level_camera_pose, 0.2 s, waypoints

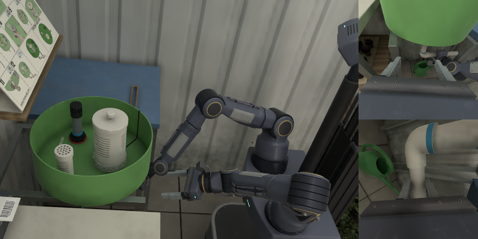R -120 1174 1008, -87 50 -1, -50 -87 -2, 31. L 90 968 833, -89 42 19, 19 -4 98, 84. Base. Camera 1749, 8 63 77, 99 -13 0
R470793502413550499450413498031 L522742458411542519519496598084 B500500500

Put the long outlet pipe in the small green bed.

R469794501413550499450413498019
